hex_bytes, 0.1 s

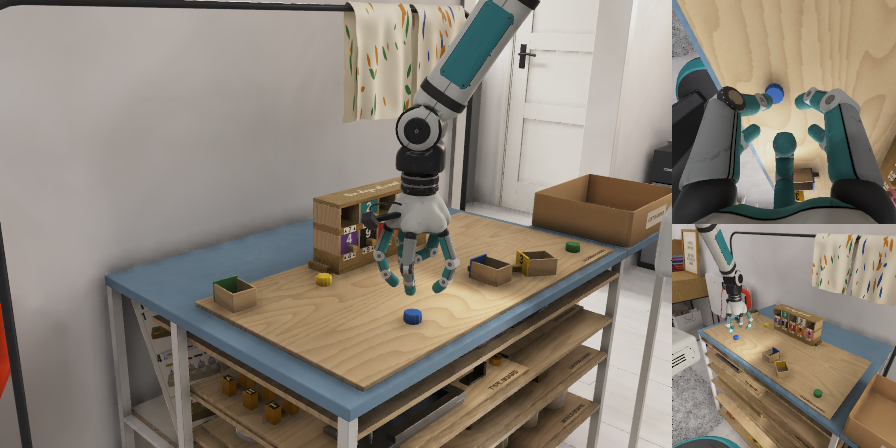R 136 410 1028, 1 100 1, 34 -2 94, 49, tips 0 -35 147, 33 -11 147, 24 33 147, 13 -17 93, -38 -13 146. Base. Camera 487, 0 30 96, 100 -1 0

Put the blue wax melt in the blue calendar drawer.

7EE7A68047F780F878B12800800800800800800800800800800800800800800800800800800
